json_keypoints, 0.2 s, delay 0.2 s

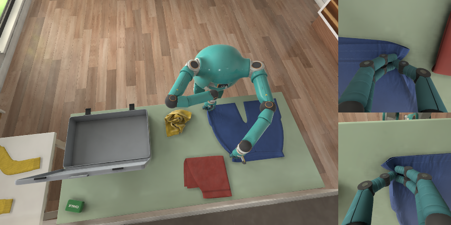R 307 -75 16, -1 5 -100, -15 99 5, 0, tips 0 -5 141, 12 8 144, -12 8 144. L 684 96 16, 9 8 -99, 17 -98 -6, 0, tips 0 3 140, 12 -3 143, -12 -5 143. Base. Camera 918 -380 1269, -42 -1 -91, -3 100 0
{"right": {"points": [307.6, -81.4, 135.5, 308.4, -84.9, 15.2, 305.4, -65.2, 16.2], "thumb": [0.0, -5.0, 141.3], "index": [11.5, 8.3, 144.4], "middle": [-11.5, 7.9, 144.1]}, "left": {"points": [673.2, 86.5, 135.0, 685.2, 86.0, 15.2, 681.9, 105.7, 16.5], "thumb": [0.0, 2.7, 140.5], "index": [11.5, -2.8, 142.7], "middle": [-11.5, -5.1, 143.2]}, "base": [0.0, 0.0, 0.000]}

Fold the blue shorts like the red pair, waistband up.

{"right": {"points": [307.7, -80.3, 132.9, 308.3, -83.7, 12.5, 305.2, -63.9, 13.6], "thumb": [0.0, 13.4, 130.9], "index": [11.5, -8.1, 136.9], "middle": [-11.5, -8.3, 136.4]}, "left": {"points": [674.2, 88.5, 129.4, 686.0, 88.3, 9.6, 682.7, 107.9, 10.9], "thumb": [0.0, -14.5, 130.8], "index": [11.5, 11.6, 136.3], "middle": [-11.5, 10.7, 136.6]}, "base": [0.0, 0.2, 0.000]}
